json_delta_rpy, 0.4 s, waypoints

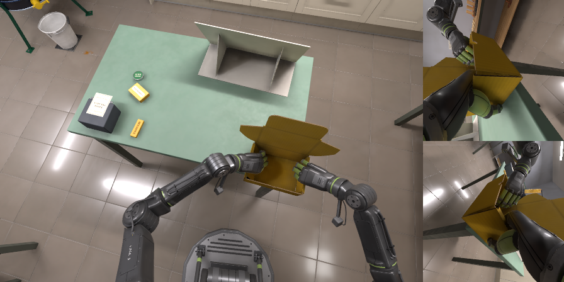R 495 -234 34, 46 1 -89, 18 98 11, 5, tips 16 39 123, 20 58 124, 4 59 124, -13 60 121, -27 61 109. L 536 -51 21, 55 -17 -81, 22 97 -6, 33, tips 15 -21 125, 20 -71 126, 4 -68 125, -13 -65 122, -28 -66 109. Base. Camera 289 55 909, 33 7 -94, 9 -99 -4

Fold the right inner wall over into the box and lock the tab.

{"right": {"position": {"x": 4.9, "y": 0.2, "z": -7.1}, "rotation": {"roll": -7.4, "pitch": -9.3, "yaw": -0.6}, "grip": 0.00, "thumb": {"thumb_x": -0.7, "thumb_y": 4.0, "thumb_z": -1.8}, "index": {"index_x": 0.0, "index_y": -1.0, "index_z": 0.0}, "middle": {"middle_x": 0.0, "middle_y": -2.0, "middle_z": -1.0}, "ring": {"ring_x": 0.2, "ring_y": -2.1, "ring_z": -0.8}, "little": {"little_x": 0.7, "little_y": -1.6, "little_z": -0.3}}, "left": {"position": {"x": -0.4, "y": 0.1, "z": -6.1}, "rotation": {"roll": -0.3, "pitch": -0.8, "yaw": -0.2}, "grip": 0.19, "thumb": {"thumb_x": 0.9, "thumb_y": -4.5, "thumb_z": -0.6}, "index": {"index_x": 0.0, "index_y": 0.9, "index_z": -0.1}, "middle": {"middle_x": 0.0, "middle_y": 0.3, "middle_z": -0.1}, "ring": {"ring_x": 0.0, "ring_y": -0.4, "ring_z": 0.0}, "little": {"little_x": 0.0, "little_y": 0.1, "little_z": 0.0}}, "base": {"forward": 0.0, "left": 0.1, "turn_left": 0.0}}
